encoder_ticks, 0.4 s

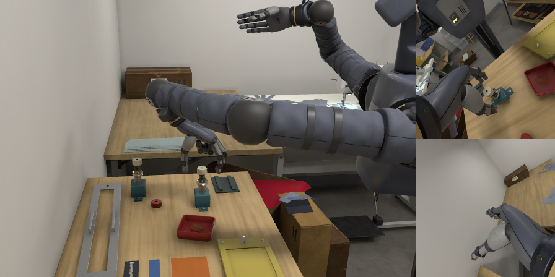R joints 120 72 -68 137 -126 97 -28, 462 -292 462, 91 37 -17, 37 -93 -4, 96, tips 15 -12 123, 21 106 124, 4 106 125, -13 107 122, -28 104 102. L joints 95 9 -95 52 128 -110 -120, 534 51 105, 0 0 -100, 98 21 0, 70, tips 16 -4 125, 24 -89 125, 6 -89 125, -10 -39 64, -22 -39 58. Torso joints 627. Base. Camera 345 1055 545, 16 -93 -33, -98 -17 1
3414,2867,1277,3603,618,3147,1732,96,15,-12,123,21,106,124,4,106,125,-13,107,122,-28,104,102,3125,2146,963,2637,3506,801,685,70,16,-4,125,24,-89,125,6,-89,125,-10,-39,64,-22,-39,58,627,0,0,2048

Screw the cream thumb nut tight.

3414,2867,1277,3603,618,3147,1732,96,15,-12,123,21,106,124,4,106,125,-13,107,122,-28,104,102,3135,2148,972,2637,3510,789,693,70,15,-4,125,24,-90,125,6,-89,125,-10,-40,66,-22,-39,59,627,0,0,2048
